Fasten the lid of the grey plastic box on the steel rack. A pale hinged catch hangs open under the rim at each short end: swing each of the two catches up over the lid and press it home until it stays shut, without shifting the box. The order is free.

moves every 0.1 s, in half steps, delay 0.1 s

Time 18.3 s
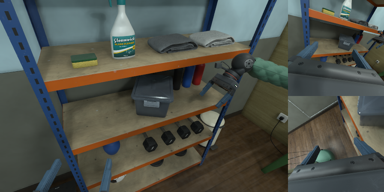C535 R577608394441576472474515596110e731594388 L464586303501508600600496499110e531609145

Le456440470
Le461444477
Le463448482
Le465450484
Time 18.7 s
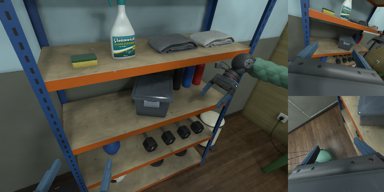C535 R577608394441576472474515596110e731594388 L464586303501508600600496499110e520593136

Le466450487
Le469452490
Le471456493
Le479466497
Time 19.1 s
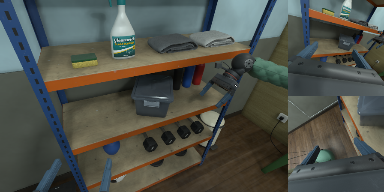C535 R577608394441576472475515596110e731594388 L464586303501508600600496499110e515584133

hold
hold
hold
hold
